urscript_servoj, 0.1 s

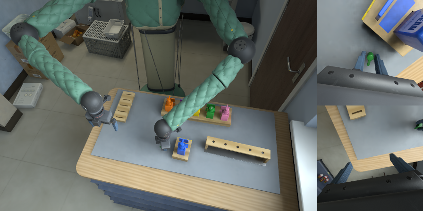R joints 84 43 -95 95 -96 81 -116, 834 -221 230, 0 0 -100, 20 98 0, 110. L joints 81 23 -114 78 86 -62 -20, 846 66 23, 0 0 -100, 98 19 0, 27. Torso joints 888. Base. Camera 1351 106 1159, -56 -6 -82, -3 100 -5
servoj([1.4640, 0.7528, -1.6616, 1.6502, -1.6674, 1.4094, -2.0299]) # right
rq_move(1) # right
servoj([1.4062, 0.3989, -1.9812, 1.3693, 1.4969, -1.0741, -0.3565]) # left
rq_move(192) # left
set_torso([0.888])
set_base([0.000, 0.000, 0.0000])

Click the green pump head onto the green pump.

servoj([1.4069, 0.3995, -1.9813, 1.3700, 1.4961, -1.0736, -0.3561]) # left
rq_move(235) # left
set_base([0.000, 0.000, -0.0003])
